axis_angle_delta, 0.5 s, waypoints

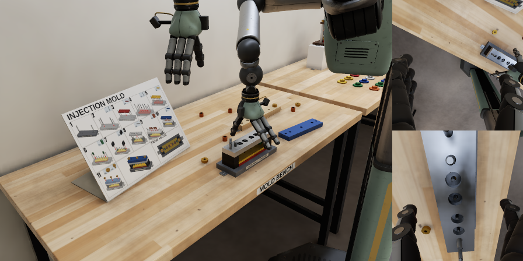R 344 75 89, -1 1 -100, -92 40 1, 126, tips 0 -75 145, 23 103 129, 0 74 147, -23 101 131. L 438 350 413, 0 0 -100, 0 -100 0, 126, tips 0 76 145, 23 -74 147, 0 -74 147, -23 -74 147. Base. Camera 92 1113 655, 36 -82 -45, -92 -38 -4

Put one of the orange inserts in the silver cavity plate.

right position: 3.2 -3.1 5.2; gripper: 9.9; thumb: 0.0 1.5 0.0; index: 0.0 0.0 0.0; middle: 0.0 -1.8 0.0; ring: 0.0 0.1 -0.1
left position: 0.0 0.0 0.0
base: 0.0 0.0 0.0
